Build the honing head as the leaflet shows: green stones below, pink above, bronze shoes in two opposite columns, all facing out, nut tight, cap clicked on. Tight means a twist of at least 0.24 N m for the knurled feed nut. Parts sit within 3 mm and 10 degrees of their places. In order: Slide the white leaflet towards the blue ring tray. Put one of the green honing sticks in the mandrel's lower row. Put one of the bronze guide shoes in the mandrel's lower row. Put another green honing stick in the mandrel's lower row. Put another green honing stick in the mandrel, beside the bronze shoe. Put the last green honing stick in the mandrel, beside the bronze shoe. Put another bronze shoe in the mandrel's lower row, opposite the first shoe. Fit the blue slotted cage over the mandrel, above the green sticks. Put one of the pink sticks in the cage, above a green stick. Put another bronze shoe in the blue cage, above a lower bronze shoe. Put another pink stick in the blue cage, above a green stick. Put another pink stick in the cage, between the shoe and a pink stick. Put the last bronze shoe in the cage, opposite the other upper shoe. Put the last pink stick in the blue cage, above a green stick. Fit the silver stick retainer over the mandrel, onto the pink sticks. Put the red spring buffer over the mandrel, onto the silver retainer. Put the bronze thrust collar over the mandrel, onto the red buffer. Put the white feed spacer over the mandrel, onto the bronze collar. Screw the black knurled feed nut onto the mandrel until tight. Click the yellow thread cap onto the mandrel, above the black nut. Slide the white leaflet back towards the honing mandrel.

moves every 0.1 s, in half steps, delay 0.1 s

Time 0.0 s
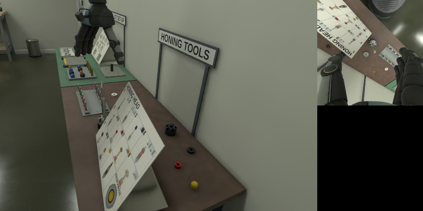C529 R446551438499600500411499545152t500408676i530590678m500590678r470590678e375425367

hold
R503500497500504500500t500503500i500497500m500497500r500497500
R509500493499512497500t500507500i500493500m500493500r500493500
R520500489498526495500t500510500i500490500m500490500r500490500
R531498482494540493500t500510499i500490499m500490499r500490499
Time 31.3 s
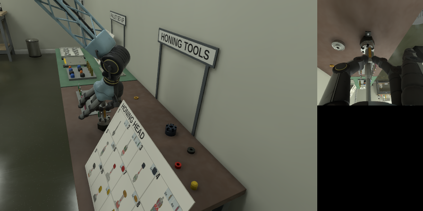C529 R446611439473590535413493451007t500484675i530602674m500513677r470594676e378474405

R501504507500502500500
R504508512
R502508512
R500506504
R496506505
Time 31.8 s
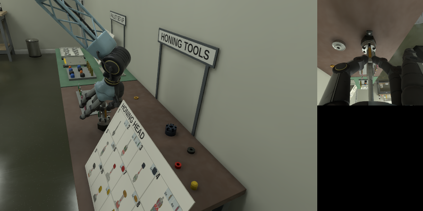C529 R447613441473590535413493451007t500484675i530602674m500513677r470594676e378475406

R494512509
R498514506
R501514498
hold
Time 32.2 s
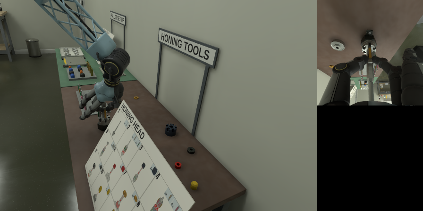C529 R446614443473590535413493451006t500484675i530602674m500514677r470594676e379476407

hold
R500502500
hold
hold
R500496500
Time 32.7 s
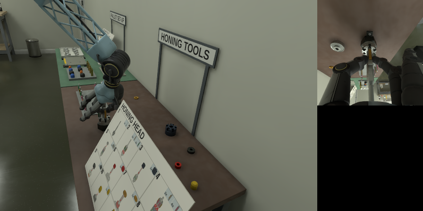C529 R446616442473590535413493451005t500485675i530602674m500513677r470594676e379477408

R500490500
hold
hold
hold
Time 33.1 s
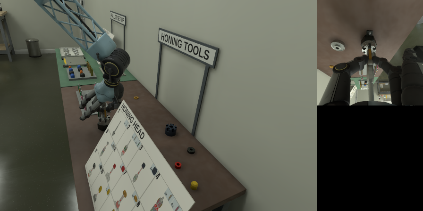C529 R446614442473590535413493451006t500484675i530602674m500513677r470594676e379476407

hold
hold
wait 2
R502496494496502500500
R505496493494502500500
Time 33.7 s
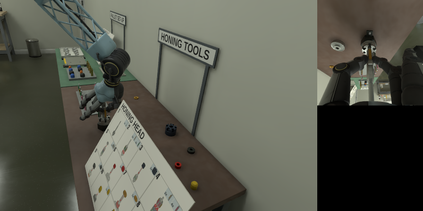C529 R446614442473590535413493451006t500484675i530602674m500514678r470594676e379476407

R502500496496502500500
R500504500
R498506506
R496510509
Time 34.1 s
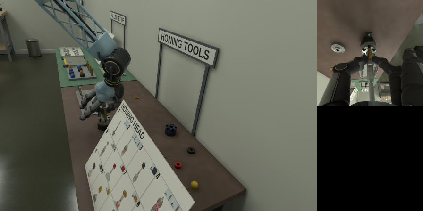C529 R447615442473591532412491453006t500484675i530602674m500514678r470594676e378476408

R496514505
R499512497
R502506496
hold
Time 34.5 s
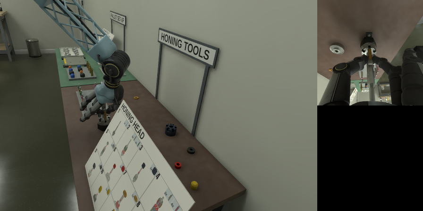C529 R446617442473591532412491453006t500484675i530602674m500514678r470594676e379477409

hold
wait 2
R500508500
R500516500t500507497i500504497m500488495
R500518500t500502499i500502499m500496498
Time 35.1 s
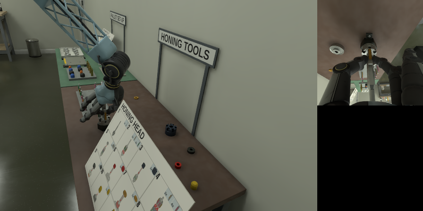C529 R446618442473591532412491453006t500484675i530602674m500514678r470594676e379478410

R500512500t500499500i500501500m500501500
R500506500
Rt500499500
Rt500499500i500499500m500500499
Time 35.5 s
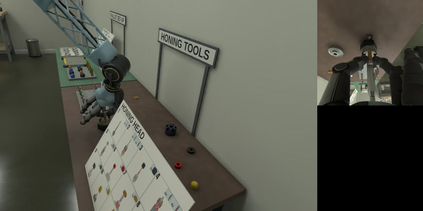C529 R446621442473591532412491453010t500483675i530602674m500516678r470594676e381479411

Rt500497500i500504498m500503500r500506498
Rt500493500i500510493m500507500r500513494
Ri500515490r500520489
Rt500496500i500512491m500504500r500519488
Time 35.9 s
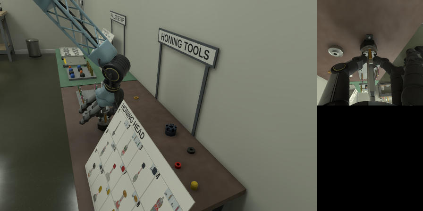C529 R446621442473591532412491453018t500479675i530608670m500520678r470603672e381479411

R500498500i500512491r500516489
R501486498500498500500i500506495r500511492
R503472497498494499500i500505496r500506495
R509460499496480498500i500505496r500503497
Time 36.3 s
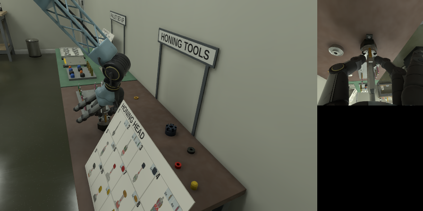C529 R447619442473591532413491452023t500476675i530620662m500522678r470622659e380479410

R516454504493464495500i500504496
R523452514490444492500r500504497
R521452522489428489500i500504496
R520458530489420489500i500503497r500503497
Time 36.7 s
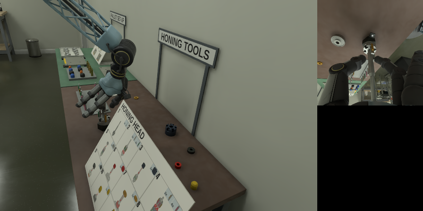C529 R450609443470594518433492426023t500476675i530621661m500522678r470623659e378478410

R515460532492418488500r500501499
R509464536495416487500
R505466536497416486500i500503497
R500470537499418487500
